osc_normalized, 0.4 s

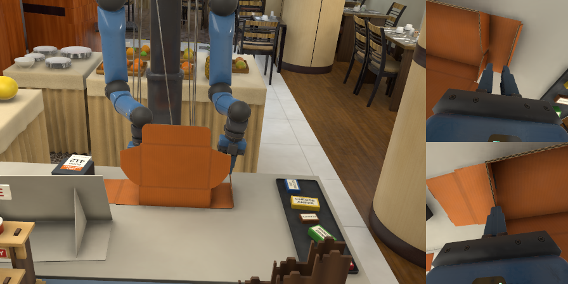R 439 -100 857, 6 -1 -100, 11 99 0, 0. L 478 203 898, 8 -15 -99, 12 98 -14, 20. Base. Camera 1761 -69 1643, -89 15 -44, 14 99 6

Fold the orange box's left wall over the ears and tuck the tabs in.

[0.000, 0.000, 0.000, 0.000, 0.000, 0.000, 1.00, -0.006, 0.072, 0.012, -0.043, 0.024, -0.001, -0.31, 0.000, 0.000, 0.000]
